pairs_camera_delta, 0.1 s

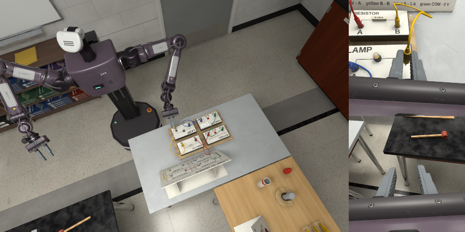R -751 244 1229, 51 84 19, -82 54 -18, 36. L -6 72 1433, 23 95 22, -97 25 -3, 11. Base. Camera 1437, -8 -43 -90

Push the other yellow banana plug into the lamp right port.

R: position x=+0 y=+0 z=+0 | L: position x=+10 y=+0 z=+6 rotation rx=-6.1 ry=+4.1 rz=+5.3 grip=-11 | base forward=+0 left=+0 turn_left=+0.0
